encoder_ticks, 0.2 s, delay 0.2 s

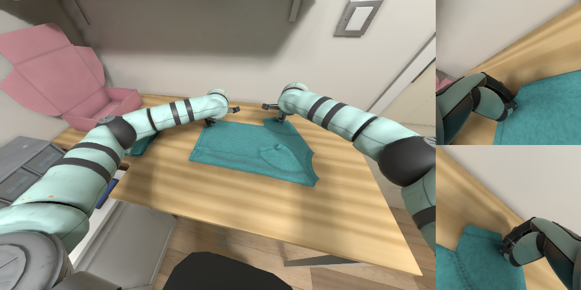R joints 92 28 -75 53 74 -75 87, 723 -90 12, 3 0 -100, 98 -21 3, 0, tips 14 37 101, 18 48 104, 3 47 103. L joints 79 45 -64 85 78 -115 134, 636 204 11, 3 3 -100, -74 -67 -4, 0, tips 14 -37 101, 17 -49 104, 3 -50 103. Torso joints 188. Base. Camera 176 23 443, 62 21 -76, 26 -96 -5
3098,2366,1190,2646,2887,1199,3032,0,14,37,101,18,48,104,3,47,103,2949,2562,1325,3017,2940,736,3571,0,14,-37,101,17,-49,104,3,-50,103,188,0,0,2048

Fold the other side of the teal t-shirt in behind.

3094,2369,1188,2657,2888,1193,3039,0,17,60,88,16,28,95,4,39,100,2948,2557,1323,3016,2942,736,3575,0,17,-60,88,16,-29,95,4,-42,100,187,0,0,2048
